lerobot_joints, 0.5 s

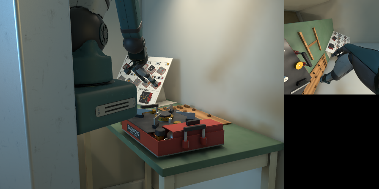R joints -26 34 116 -23 -53, 602 250 196, 59 -24 -77, 41 91 2, 55, tips 15 -1 124, 15 94 125, 6 44 74. Torso joints 728. Base. Camera -349 -526 383, 74 64 -19, 65 -76 -1
{"j1.pos": -26.4, "j2.pos": 33.9, "j3.pos": 116.1, "j4.pos": -23.0, "j5.pos": -52.8, "grip.pos": 57, "thumb_x.pos": 15.2, "thumb_y.pos": -0.7, "thumb_z.pos": 124.4, "index_x.pos": 15.3, "index_y.pos": 94.2, "index_z.pos": 125.5, "middle_x.pos": 6.4, "middle_y.pos": 43.8, "middle_z.pos": 74.3, "t1.pos": 728.1, "forward.pos": 0.0, "left.pos": 0.0, "turn_left.pos": 0.0}

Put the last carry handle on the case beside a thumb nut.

{"done": true}
